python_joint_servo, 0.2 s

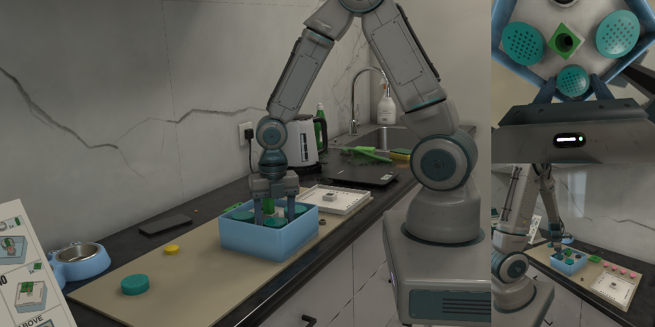R joints 22 20 16 132 -17 28 79, 426 -56 88, 3 -5 -100, -94 -34 -1, 66. Torso joints 554. Base. Camera 260 975 506, 21 -95 -25, -98 -20 -7
arm.servo_j([0.383, 0.350, 0.288, 2.303, -0.300, 0.489, 1.374])
arm.gripper.move(0.066)
torso.move(0.554)
base.move(0.000, 0.000, 0.000)

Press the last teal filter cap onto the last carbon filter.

arm.servo_j([0.385, 0.312, 0.315, 2.258, -0.258, 0.570, 1.353])
